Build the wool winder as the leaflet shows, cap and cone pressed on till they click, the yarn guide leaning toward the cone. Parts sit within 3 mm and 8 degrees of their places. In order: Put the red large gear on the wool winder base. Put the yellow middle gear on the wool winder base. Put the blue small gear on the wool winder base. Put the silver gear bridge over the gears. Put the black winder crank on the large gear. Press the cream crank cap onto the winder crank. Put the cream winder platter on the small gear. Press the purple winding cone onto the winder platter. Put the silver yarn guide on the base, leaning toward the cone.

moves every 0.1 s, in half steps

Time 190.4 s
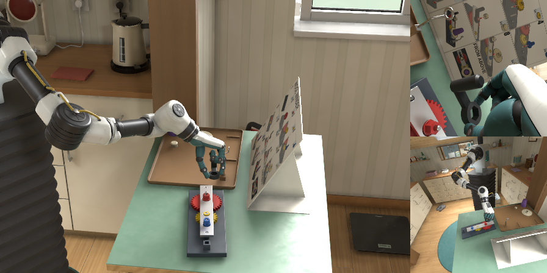C530 R506748631517592464594496534018t514522624i515565625m507545562r490544555l478542550e413689590

R461552479t502514497i502487496
R480548491
R494538496i502487497
R498526496t501514497
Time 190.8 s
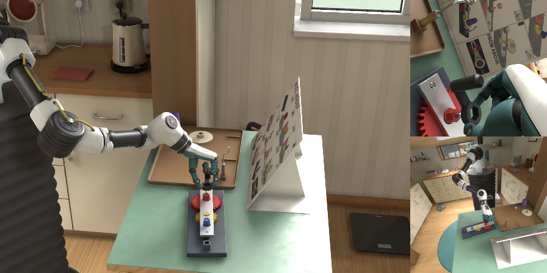C530 R503756631517592464594496534018t515522624i515566625m507545562r490544555l478542550e408695589

hold
R498506494
hold
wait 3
R500504492
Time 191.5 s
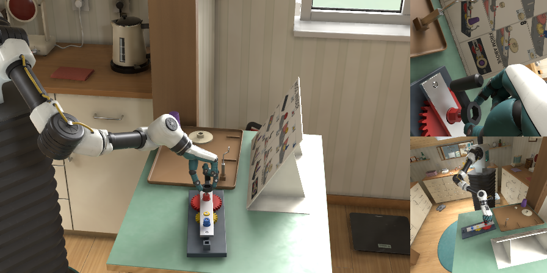C530 R502757631517592464594496534018t514522624i515566626m507545562r490544555l478542550e407697590

R500504490
hold
hold
hold
hold
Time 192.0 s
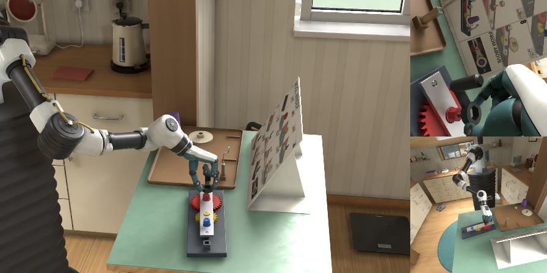C530 R503757630517592464594496534018t514522624i515566626m507545562r490544555l478542550e407697590

R496504492504498502500
R494504492508496504500
R494504492510496504500
R494506494510496504500
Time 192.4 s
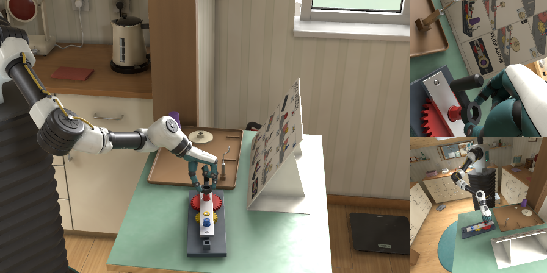C530 R502758630516594469593496536018t514522624i515566626m507545562r490544555l478542550e408692588

R496510494
R498514494
R500514496
R500514496
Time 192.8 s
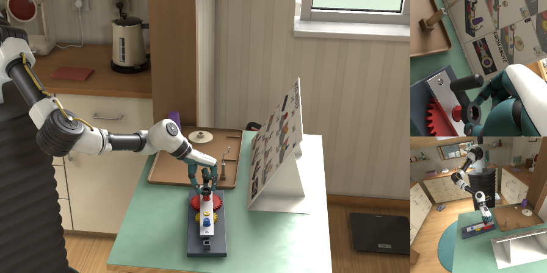C530 R502760630515594471593496536018t514522624i515566626m507545562r490544555l478542550e408693588

R500516496
R500516496
R498516496
R498516494
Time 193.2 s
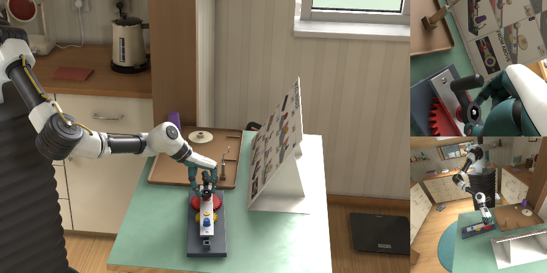C530 R502762630515594470593496536018t514522624i515566626m507545562r490544555l478542550e406697590

R500516494
R500516496
R498516496
R498512496
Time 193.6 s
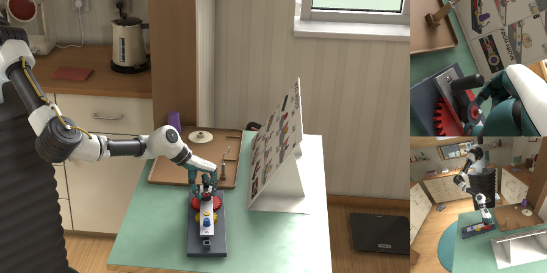C530 R502765630515594471593496536018t514523624i515566626m507545562r490544555l478542550e405700591

Rt500513498
R500504496
hold
hold
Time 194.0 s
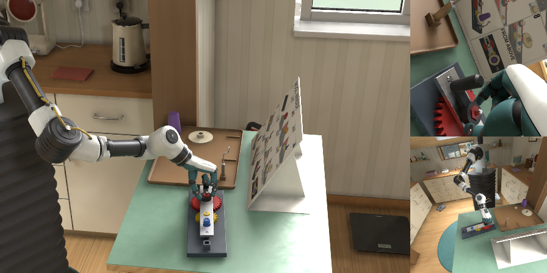C530 R502765630515594471593496536018t514522625i515566626m507545562r490544555l478542550e405701591

Rt500509498i501491497
R500502496t500502500i500498500
R500500496t500498500i500502500
Rt500496500i500503500
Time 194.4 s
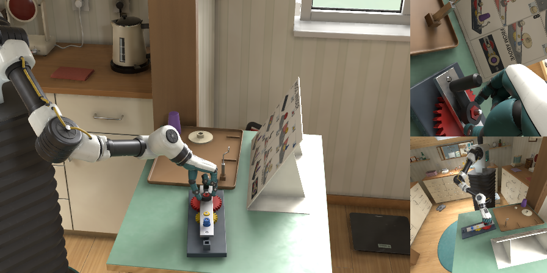C530 R502765630515594470593496536021t514521625i515568626m507545562r490544555l478542550e405700591

Rt500494500i500508500m500500501r500499501l500500501
Rt501491500i501512500m500499505r500498504l501498503
Rt501496500i500509500m500498507l501498505
Rm500498508r500498506l501497504
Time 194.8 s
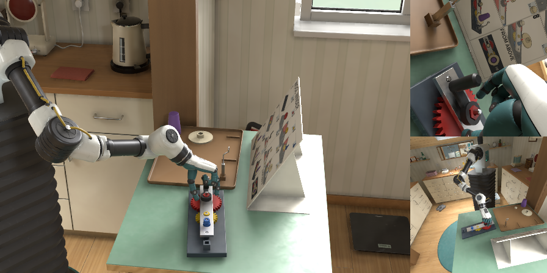C530 R502764630515594470593496536033t514514625i515579626m507543568r490542559l479540554e405700591

R500500496m499500506r500499504l500499505
R500490496m499501504
R498476500502500500500t500504500i500497500m500501503r500500504l500501503
R498458508504502500500t501513498i501489498m501500500r500500502l501501501
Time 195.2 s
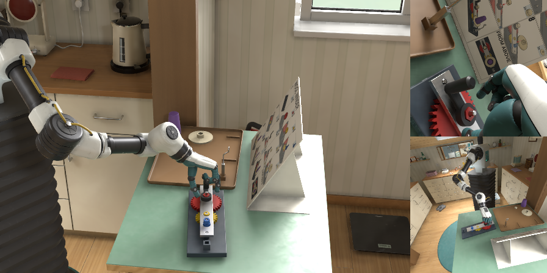C530 R502761630515595471593496536030t515516625i515577626m506544574r490540564l478539559e406697590

R499450528508506504500t501503499i501496499m500500501r500500503l501500501
R502452560514512506500t501513498i501487498m500500499r500500499l501500499
R501466586520514507500t500496501i500503501m499500501r500500501l500500501
R499478602522516507500i499504501m500500501l500500501
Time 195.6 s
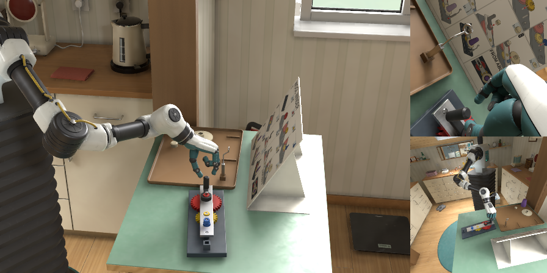C530 R502753644510597480596496528019t515523624i516570625m506544574r490540565l479539559e410697592

R497488606524516507500
R491494610526516505500
R485500607526514505500
R479502607526514505500
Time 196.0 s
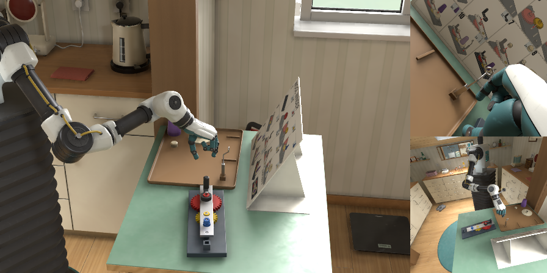C530 R500751667504600496598496517025t515519624i515574625m506544574r490541566l479539560e409713610

R475502603526512505500
R469502601526512503500
R463502597526510503500
R455504595526508501500
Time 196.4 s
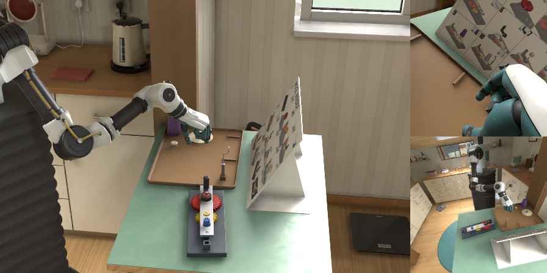C530 R494751686502599511599497509025t515519624i515574625m506544574r490541566l479539560e405723627

R449506596526506501500
R447510592524506501500
R445516590524504503500
R443526584524502501500
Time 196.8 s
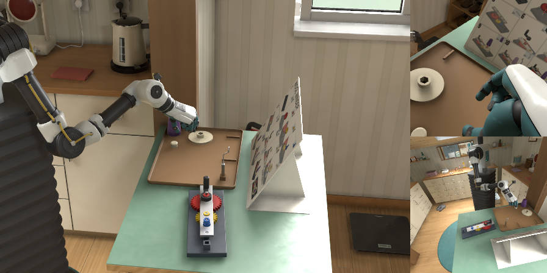C530 R482752709502596529600497505025t515519624i515574625m506544574r490541566l479539560e396730641

R446536576522502501500
R456550559518502501500
R469558541514502502500
R483558519
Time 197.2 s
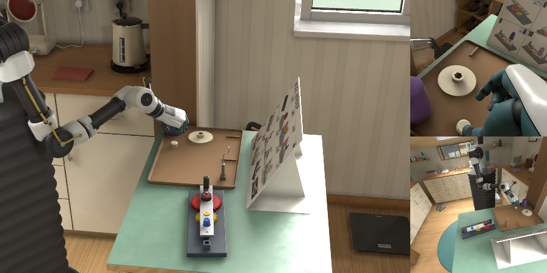C530 R474761721501592540600497503025t515519624i515574625m506544574r490541566l479539560e385734651

R492550504
R498536498
R500522496
R502510496
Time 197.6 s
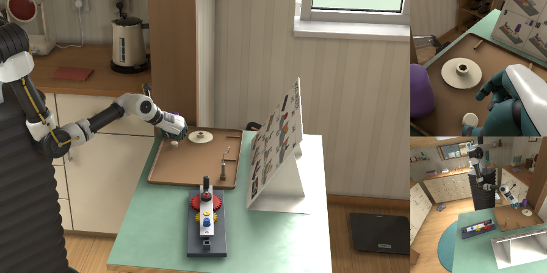C530 R473767722501592540600497503025t515519624i515574625m506544574r490541566l479539560e383735652

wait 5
R502502494
hold
hold
hold
R500510496
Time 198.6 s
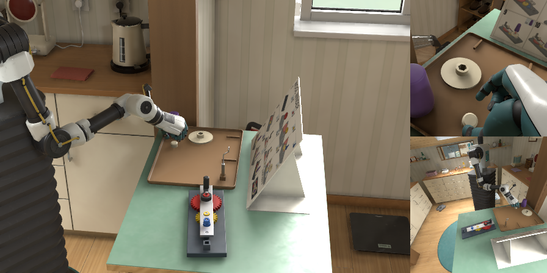C530 R474767722502592540600497503025t515519624i515574625m506544574r490541566l479539560e383735652

R498518496
R498530496
R498536494t500506500i500495500
R500532494
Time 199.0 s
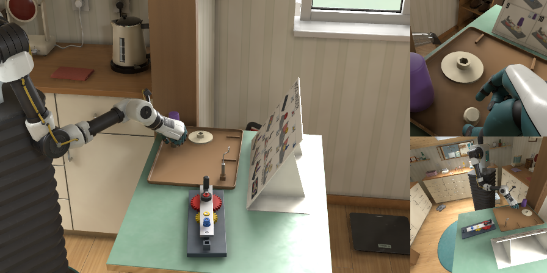C530 R473773722501592540600497503022t515521625i515572625m506544574r490541566l479539560e382735652

R500522496t500506500i500495500
R502510496502500498500t500505500i500495500
Rt500504500i500495500
Rt499505500i500494500
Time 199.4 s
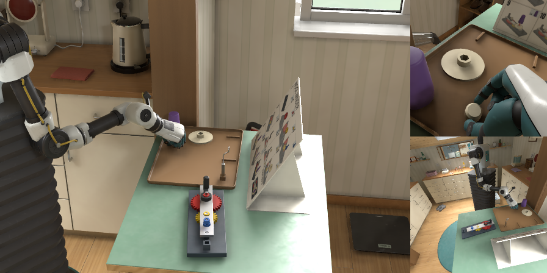C530 R473774722502591541600496503013t516527625i515566626m506544574r490541566l479539560e381735652

Rt499505500i500494500
R502504496t500503499i501497499
Rt500510497i501491497m500500498r500500498l500500498
Rt501516495i502485495m500500497r500500497
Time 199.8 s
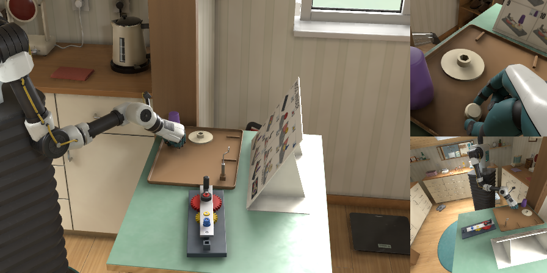C530 R473774722502591541600496503011t516528624i515564625m506544573r490541565l479539559e382735652

Rt501518495i502484495m500500497l501500497
Rt501512497i502489497m500500497r500500497
R500498496t500508498i501494498m500500497r500500497l501501497
R500488496m500500497
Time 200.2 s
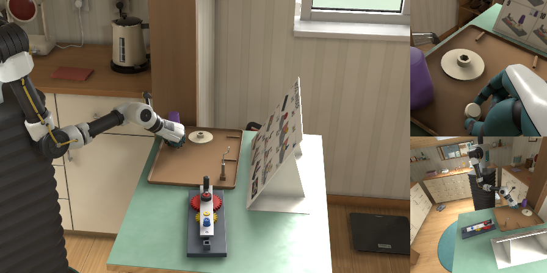C530 R473774722502591541600496503011t515528624i515564625m507544569r490540561l479540555e382735652

R500470494500502500500m500500497r500500497l500500498
R502448490t500507498m500500497l500500498
R507428476500506500500
R513416456500512500500m500500497r500501498l500501498
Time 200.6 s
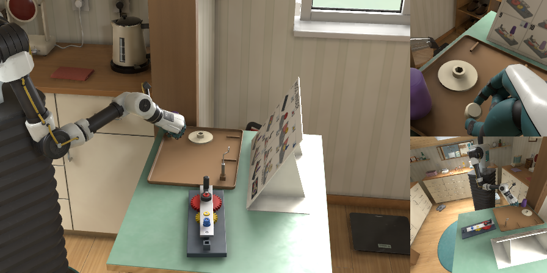C530 R474765720503591541600496502011t515528624i515565625m507544566r490540559l479540553e382735650

R518420433500520500500
R523436411500528500500t501509498i501491498m500501498
R529458395500534500500t501511497i501490497m500501498r499501499l500501499
R532476385500536500500t502513497i502488497
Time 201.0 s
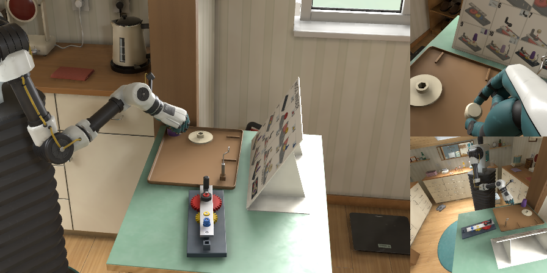C530 R479750703511591539598496481011t515529624i515564625m507545563r490542557l478541552e388733638

R532490383500536500500t501514496i502486496r500501499
R532498383500538500500t501512497i502488497r500501499
R532502383500538500500t501507499i501493499l500500499
R532504383500538500500
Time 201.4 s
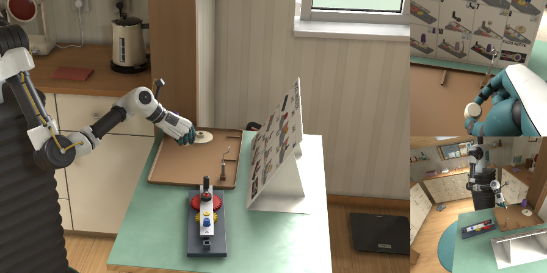C530 R485749681520591535590496457011t516529624i515565626m507545563r490543556l478542551e393727619

R532504381500538500500i501493498
R532504381500538500500t500507498m500500501l501500501
R532504379500538500500
R530504379500538498500
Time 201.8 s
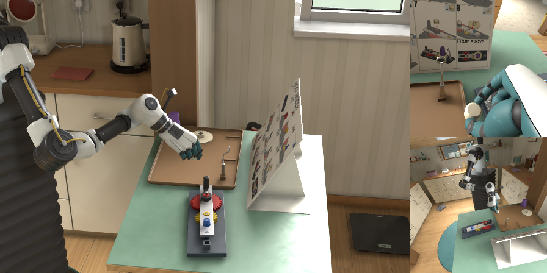C530 R492749658528591529576497436012t516528624i515565625m507545563r490543556l478542551e399715602

R530504381500538498500
R530506383500536500500
R529508389500534500500
R525512399498532500500
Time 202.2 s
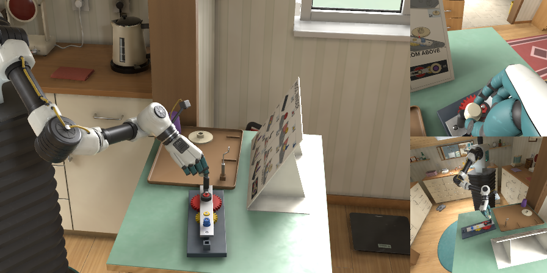C530 R498750637535591521559496419012t516528624i515565625m507545563r490543556l479542551e405700591

R518522423500524500500
R511534452500516500500t501508498i501492498
R505536476t501507498i501493498
R502530490t500508498i501492498
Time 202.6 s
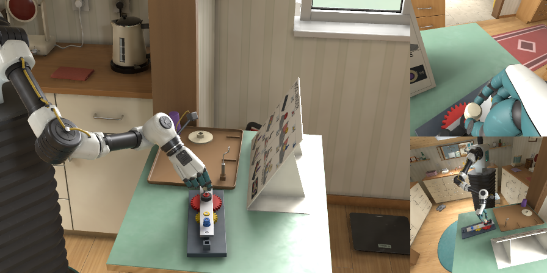C530 R501756629537591518550496414012t516529624i515565625m507545563r490543556l478542551e405701592

R500518494500500500500t500507498i501493498
hold
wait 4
R498504496
hold
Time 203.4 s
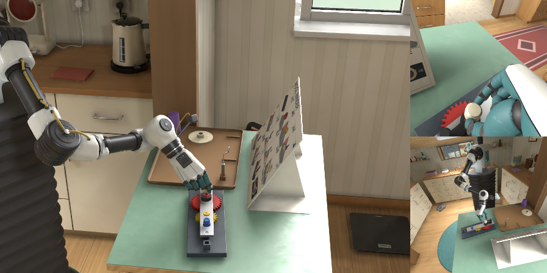C530 R501757629537591518550496414012t516528624i515565625m507545563r490543556l478542551e404704593

hold
R500502494
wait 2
R498504496498500500500t501511497i502489497
R498506498496500500500t501514496i502485496
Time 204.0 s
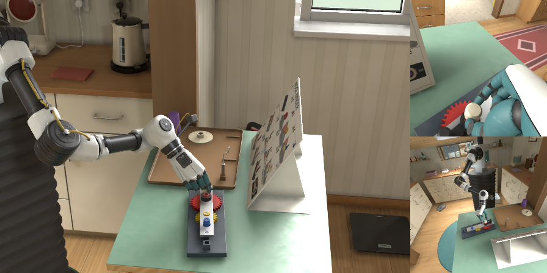C530 R500757629537591517550496414011t516529624i515565625m507545563r490543556l478542551e404704593

R498510498496500500500t501515496
R500514498m500500499
R500516496l500500499
R500514496
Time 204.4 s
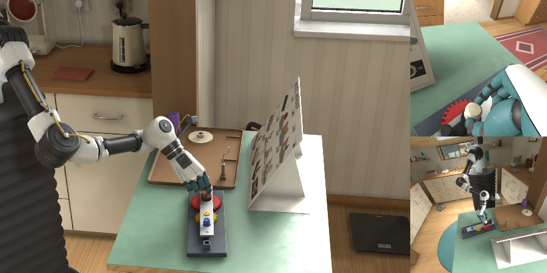C530 R500759629537592516550494414010t516530624i515564625m507545563r490543556l478542551e403707596

R498514496
hold
R500506496
hold
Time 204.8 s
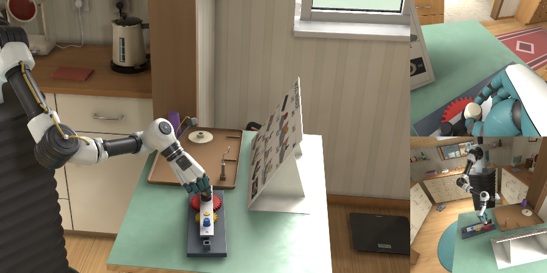C530 R500761629537592516550495414010t516530624i515564625m507545563r490543556l478542551e402708597

hold
R500508494t501515495i503483494
R500512494t501517495i503482494
R500516496
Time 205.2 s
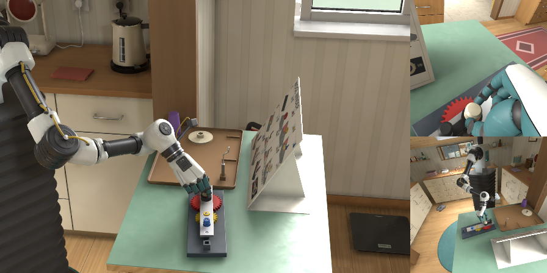C530 R500761629537592516550494414010t516529624i515564625m507545563r490543556l478542551e402709597

R500516496i503482494
R500518496t502520494i504480493
R500520496t502523492i504476491
Rt502527489i504473488
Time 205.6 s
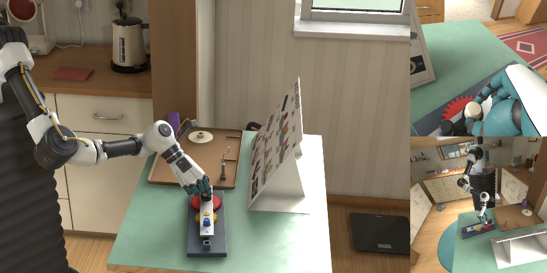C530 R500762629537591516550494414009t516530624i516564625m507545563r490543556l478542551e401710598

Rt502530488i505469486
R500516494500500502500t503533485i506466483
Rt503536483i504463480
Ri506463480
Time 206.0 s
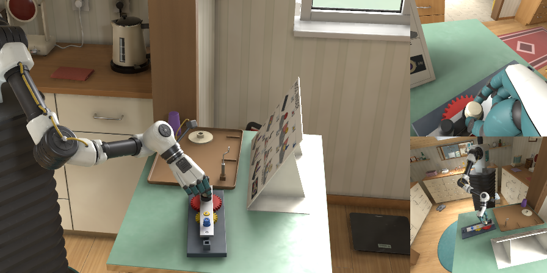C530 R500762629537591516551494414008t516531623i516563625m507545563r490543556l478542551e401711599

R500512494t504536482
R500508494
R500502494
R500498494
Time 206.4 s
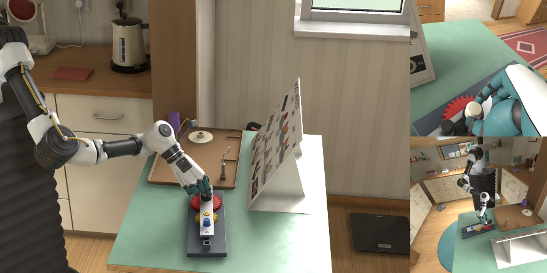C530 R500762629537592516551494414008t516531623i516563625m507545563r490543556l478542551e402710598

R500496494
Rt504533485i507466483
Rt505537482i508463480
R498496496
hold
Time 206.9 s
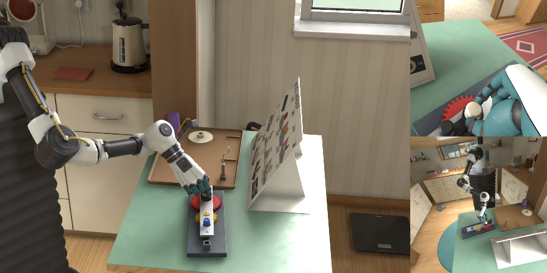C530 R500762629536592516550495414008t516531624i515563625m507545562r490543556l478542551e402710597

hold
R500500496t503529488i506471487
R500502494t501510497i502490497
Rt500499500i500501500
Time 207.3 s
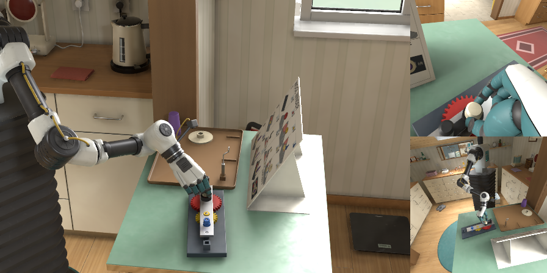C530 R500762629537592515550494414009t516530624i515564625m507545562r490543556l478542551e402710598

Rt500497500i500503500
Rt500496500i500505500
Rt500489500i500511500m500499505r500500503l500499504
Rt500489500i500509500m500499506r500499504l500499503
